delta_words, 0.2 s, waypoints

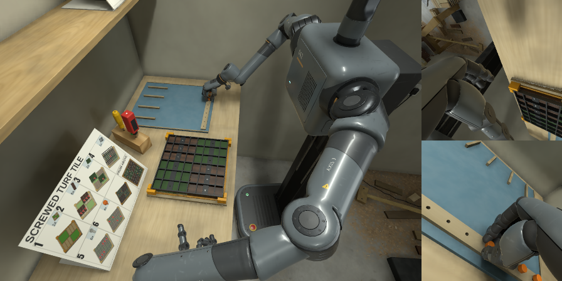R -12 832 1012, -7 100 1, -99 -7 12, 5, tips 16 35 124, 24 56 125, 6 56 125, -13 40 60. L -48 689 192, -2 24 97, -77 -63 14, 94, tips 17 8 123, 29 -101 125, 6 -103 125, -13 -40 67. Base. Camera 1726, 0 77 63, 100 0 0

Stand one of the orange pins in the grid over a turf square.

R up 14 near 2 tipaway 0 close 5t502513496i499491497m500495498r500500499 L right 0 open 1t500500500i500500500m500500500r500500500 B500500500
